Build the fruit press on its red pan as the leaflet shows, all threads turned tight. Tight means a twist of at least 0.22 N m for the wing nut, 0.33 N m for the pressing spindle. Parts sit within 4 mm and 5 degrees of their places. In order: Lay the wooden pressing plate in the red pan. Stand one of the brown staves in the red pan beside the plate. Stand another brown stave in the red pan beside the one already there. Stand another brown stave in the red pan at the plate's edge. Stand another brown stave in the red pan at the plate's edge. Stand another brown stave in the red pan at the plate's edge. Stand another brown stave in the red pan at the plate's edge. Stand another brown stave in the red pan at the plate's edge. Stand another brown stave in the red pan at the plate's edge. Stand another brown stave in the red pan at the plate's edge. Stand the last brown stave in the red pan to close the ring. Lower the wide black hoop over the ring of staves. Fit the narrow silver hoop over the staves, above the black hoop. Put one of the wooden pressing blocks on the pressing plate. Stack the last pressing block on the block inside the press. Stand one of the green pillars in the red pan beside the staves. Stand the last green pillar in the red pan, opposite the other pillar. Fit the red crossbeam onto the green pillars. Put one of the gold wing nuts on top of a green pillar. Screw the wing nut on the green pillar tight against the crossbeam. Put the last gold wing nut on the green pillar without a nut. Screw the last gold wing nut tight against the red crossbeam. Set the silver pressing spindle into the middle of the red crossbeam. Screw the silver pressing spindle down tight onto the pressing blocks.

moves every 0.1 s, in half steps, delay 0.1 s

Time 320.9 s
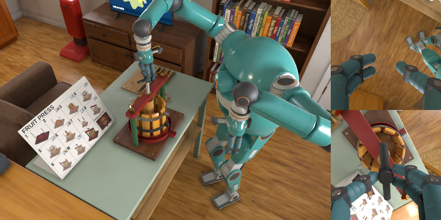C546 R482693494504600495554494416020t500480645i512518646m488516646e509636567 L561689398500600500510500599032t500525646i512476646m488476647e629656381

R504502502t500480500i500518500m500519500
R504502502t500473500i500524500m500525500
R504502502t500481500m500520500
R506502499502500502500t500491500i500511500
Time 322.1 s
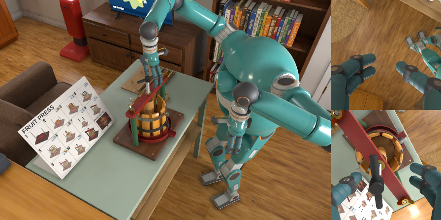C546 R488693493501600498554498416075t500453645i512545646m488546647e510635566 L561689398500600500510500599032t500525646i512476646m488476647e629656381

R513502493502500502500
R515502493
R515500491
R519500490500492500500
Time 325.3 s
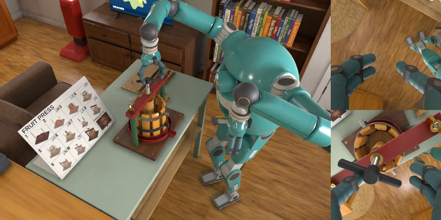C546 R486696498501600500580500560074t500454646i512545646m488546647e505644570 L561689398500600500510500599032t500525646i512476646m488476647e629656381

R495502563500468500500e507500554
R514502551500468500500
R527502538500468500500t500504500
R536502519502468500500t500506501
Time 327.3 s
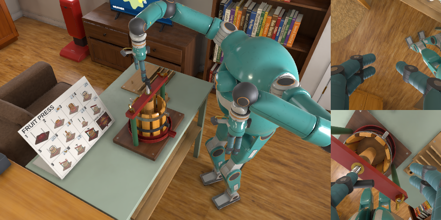C546 R474698510500600500471500596082t500446645i512545646m488546647e503651579 L561689398500600500510500599032t500525646i512476646m488476647e629656381

R538502495500468500500t500506500
R527500490500480500500t500502500
hold
R504500498500498498500t500497500
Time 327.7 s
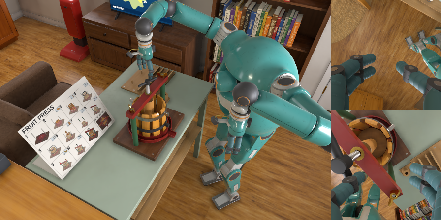C546 R480698511499600500452499588070t500458646i512545646m488546647e504651582 L561689398500600500510500599032t500525646i512476646m488476647e629656381

Rt500496500
R502500496500498500500t500495499
R508500477500486500500t500494499
R512502459500472500500t500493499
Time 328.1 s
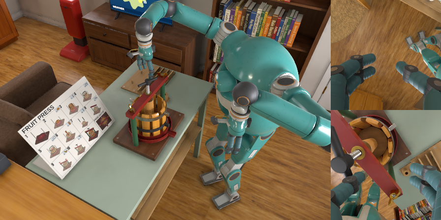C546 R481698510500600501450499586070t500458645i512545646m488546647e503651582 L561689398500600500510500599032t500525646i512476646m488476647e629656381

R503502444500468500500t500492500
R489502439500468500500t500492500
R469500443498466500500t500492500
R454500454498466500500t500493500
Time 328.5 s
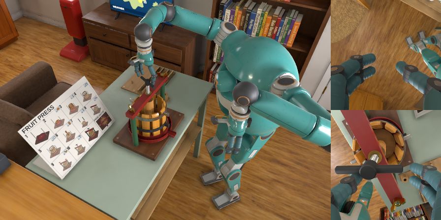C546 R480699499500600501430499572075t500453645i512545646m488546647e502652572 L561689398500600500510500599032t500525646i512476646m488476647e629656381

R445502473498468500500t500496500
R441504491498468502500t500499500
R447504511500468502500t500503500
R458504524500468502500t500506501
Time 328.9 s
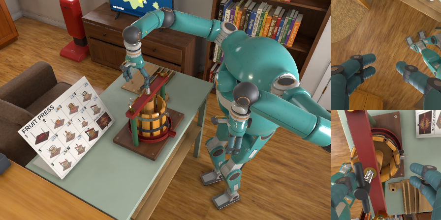C546 R469699495500600500414500551084t500445645i512545646m488546647e501655562 L561689398500600500510500599032t500525646i512476646m488476647e629656381

R477502534500468502500t500508501
R495502539500468502500t500510501
R515504537500468502500t500510501
R532504527500466500500t500507500
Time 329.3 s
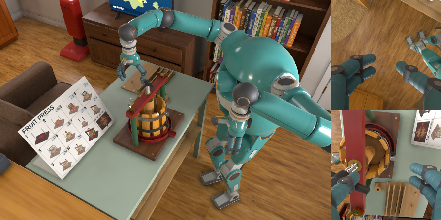C546 R465699500500600500405500533078t500450645i512545646m488546647e500656565 L561689398500600500510500599032t500525646i512476646m488476647e629656381

R545500506502464500500e504492526
R549500488502466500500t500499500
R545502468500466500500t500496500
R538502454500466500500t500494500
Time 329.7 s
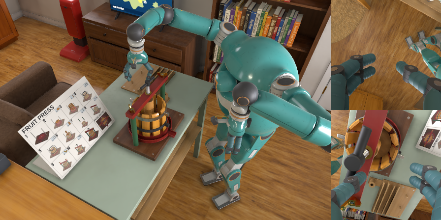C546 R473700501499600500400499505068t500460645i512545646m488546647e501655570 L561689398500600500510500599032t500525646i512476646m488476647e629656381

R524502452500474500500t500492500
R512500459500478500500t500491500
R508500471498462500500t500493500
R507498483498450500500t500496500
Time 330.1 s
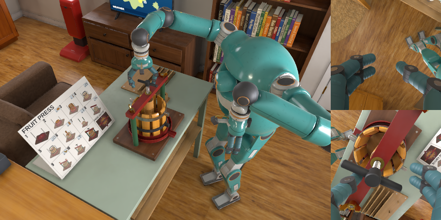C546 R478700493499600501402499483076t500452645i512545646m488546647e501656564 L561689398500600500510500599032t500525646i512476646m488476647e629656381

R503500492500466500500
R500500498500488500500t500501500
Rt500502500
hold
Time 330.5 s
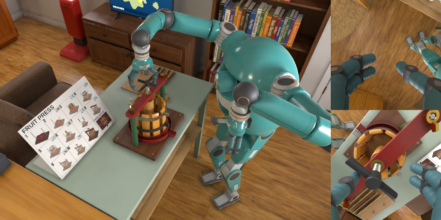C546 R478700491499600500407499462077t500451645i512545646m488546647e500656562 L561689398500600500510500599032t500525646i512476646m488476647e629656381

R502500500500498500500t500505500i500495500m500496500
R506500501500488500500t500512500m500489500
R510500501500480500500i500495500
R510500503500486500500t500505500i500495500m500495500
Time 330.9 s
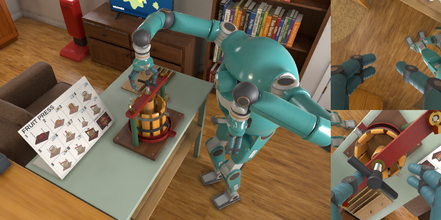C546 R479700491499600500410499457064t500459646i512542646m488539647e500656562 L561689398500600500510500599032t500525646i512476646m488476647e629656381

R510500505t500503500i500495500m500497500
R508500505500502498500t500501500i500499500m500499500
R508500503t500507499i500496500m500495499
R508500503500502500500t500501500i500497500m500499500
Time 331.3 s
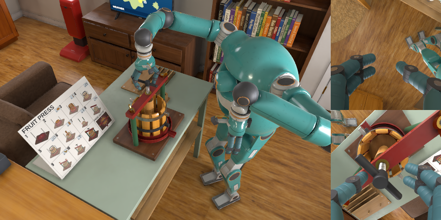C546 R481700492500600500411500454056t500463645i512538646m488536647e500657564 L561689398500600500510500599032t500525646i512476646m488476647e629656381

R508500505500506500500t500505500i500495500m500496500
R506500503500518500500t500498500i500499500m500501500
R502500502500532500500t500498500
R498500500500552500500m500502500
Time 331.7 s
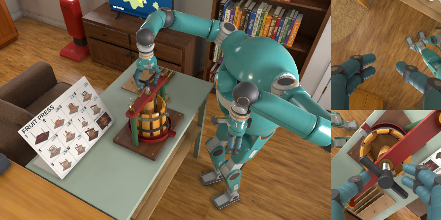C546 R483700493500600500407500463050t500466645i512534646m488533646e500656565 L561689398500600500510500599032t500525646i512476646m488476647e629656381

R496500498500566500500
R496500498500572500500e504486498
R496500500502574500500
R496500502500574498500
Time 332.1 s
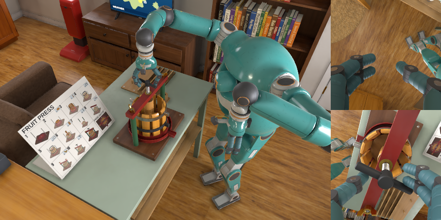C546 R482700493499600500401499511053t500464645i512535646m488535646e501655565 L561689398500600500510500599032t500525646i512476646m488476647e629656381

R496502502500574498500
R496500502500574500500
R498500502502572500500
R498500502500560500500
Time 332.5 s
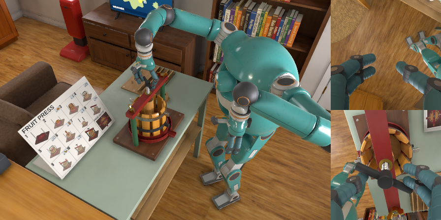C546 R482700493500600500422500562054t500463645i512535646m488535646e501653565 L561689398500600500510500599032t500525646i512476646m488476647e629656381

R498500500500544500500
R498500500500524500500
hold
R498500500500504500500m500499500
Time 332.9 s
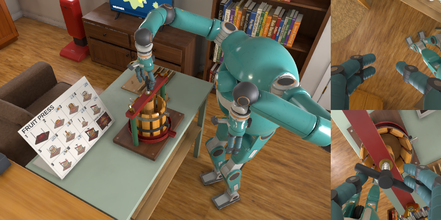C546 R481700494500600500439500580055t500463645i512535646m488536647e501652565 L561689398500600500510500599032t500525646i512476646m488476647e629656381

Rt500502500
R500500500500500500500t500497500i500505500m500504500
R500500498500474500500t500496500
R500500498500452500500t500495500m500505500
R502500498500464500500m500502500
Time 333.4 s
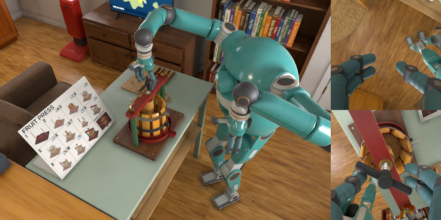C546 R481700494500600500429500570061t500460645i512538646m488539647e501653565 L561689398500600500510500599032t500525646i512476646m488476647e629656381

Rt500499500
hold
hold
R500476500t500492500i500509500m500508500e506482497
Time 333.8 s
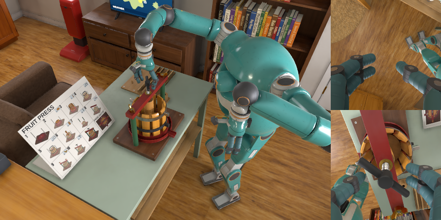C546 R482700493500600500422500563064t500459645i512539646m488540647e501653565 L561689398500600500510500599032t500525646i512476646m488476647e629656381

R501452508t500487500i500514500m500513500
R506450546500506500500t500489500
R514464587500514500500
R516478615500518500500
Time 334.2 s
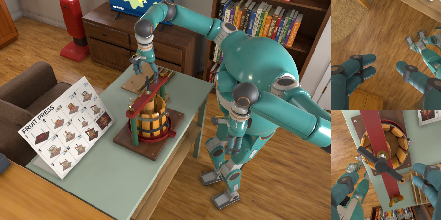C546 R482692500500600500424500565087t500447646i512552647m488552647e503649568 L561689398500600500510500599032t500525646i512476646m488476647e629656381

R517488621500516500500
R517490621502516500500
R519490621502516500500e543496605
R518490619500516498500e553498606
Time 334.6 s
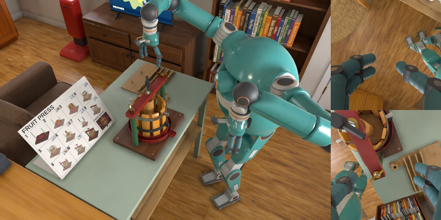C546 R485689523499600500432499573089t500446646i512553646m488553647e508649593 L561689398500600500510500599032t500525646i512476646m488476647e629656381

R517490621500516498500
R517496621502518498500
R516494613502516500500
R514504589502512500500
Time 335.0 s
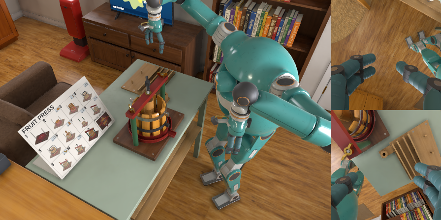C546 R490687553500600500444500583089t500446646i512553646m488553647e521650615 L561689398500600500510500599032t500525646i512476646m488476647e628656381

R509512561502508500500
R503510530
R499504508500502500500
hold
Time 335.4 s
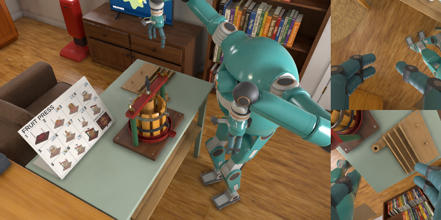C546 R491688564500600500448499585089t500446646i512553646m488553647e530652625 L561689398500600500510500599032t500525646i512476646m488476647e629656381

hold
hold
hold
hold
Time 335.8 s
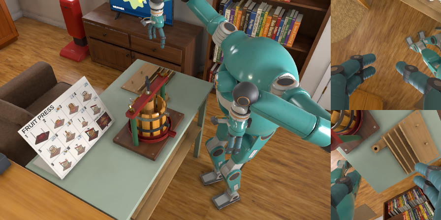C546 R491688564500600500448500585089t500446646i512553646m488553647e530652625 L561689398500600500510500599032t500525646i512476646m488476647e628656381

hold
hold
hold
hold
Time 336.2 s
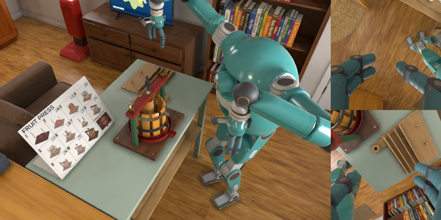C546 R491688564500600500448500585089t500446646i512553646m488553647e530652625 L561689398500600500510500599032t500525646i512476646m488476647e628656381

done
